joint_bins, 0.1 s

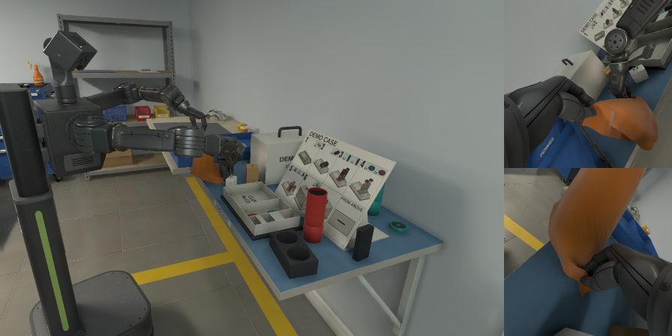R joints 91 49 -109 78 127 -48 -60, 575 -221 813, 1 0 -100, 32 95 0, 0, tips 13 35 104, 17 50 104, 4 43 105, -11 42 103, -23 43 92. L joints 101 19 -89 98 69 -58 47, 534 -92 1008, 13 -11 -98, -73 66 -17, 0, tips 13 -35 105, 17 -47 105, 4 -45 107, -10 -40 103, -23 -41 92. Torso joints 626. Base. Camera -160 -1262 1357, 61 71 -36, 77 -64 3

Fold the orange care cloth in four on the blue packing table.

128 128 128 128 128 128 128 0 128 128 128 128 128 128 128 128 128 128 128 128 128 128 128 128 128 128 128 128 128 128 0 128 128 128 128 128 128 128 128 128 128 128 128 128 128 128 128 128 128 128
